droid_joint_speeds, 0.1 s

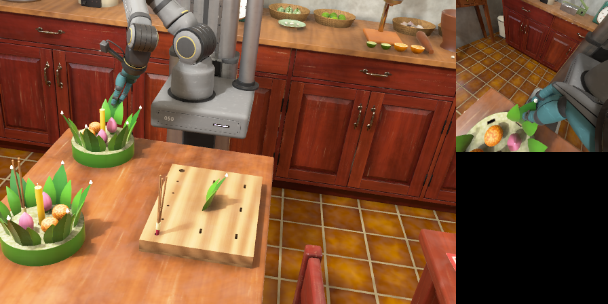R joints 109 48 101 138 -62 90 -145, 274 -174 115, 36 -36 -86, -93 -6 -36, 0, tips 12 34 105, 18 48 105, 3 46 106. Torso joints 513. Camera 1451 230 678, -87 -6 -49, -12 99 9

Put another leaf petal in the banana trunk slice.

[0.00, 0.00, 0.00, 0.00, 0.00, 0.00, 0.00, 1.00, 0.000, 0.000, 0.000, 0.000, 0.000, 0.000, 0.000, 0.000, 0.000, 0.000]
